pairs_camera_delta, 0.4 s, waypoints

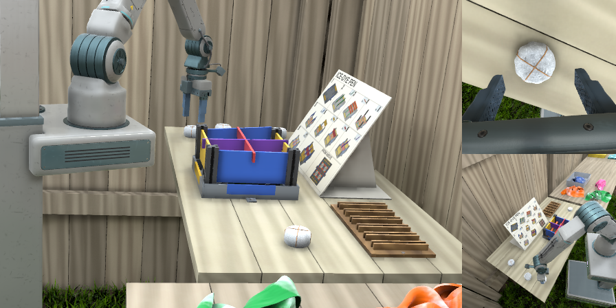R -120 -123 2095, -9 96 26, 60 26 -75, 78. Base. Camera 544, 8 -96 -28

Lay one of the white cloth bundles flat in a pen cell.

position x=-4 y=+44 z=+19 rotation rx=+0.3 ry=+0.0 rz=-0.1 | base forward=+0 left=+0 turn_left=+0.0
